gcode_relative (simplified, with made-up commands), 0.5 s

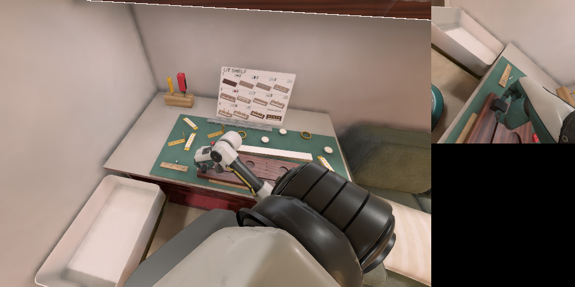R 364 -226 71, 0 1 -100, 77 64 0, 13, tips 15 27 123, 15 65 125, 7 45 63, -10 43 57, -22 41 51. Base. Head -38 52. Camera 52 -50 711, 48 -38 -79, -61 -79 0

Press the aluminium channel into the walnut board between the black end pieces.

G91 G1 X-0.3 Y0.1 Z35.8 A-0.2 B-0.3 C0.0 S12.7
M100 (thumb) -0.1 -0.1 1.2
M100 (index) 0.1 1.2 1.1
M100 (middle) -1.0 -3.4 6.7
M100 (ring) 0.1 -1.7 7.3
M100 (little) -0.3 -1.1 5.5
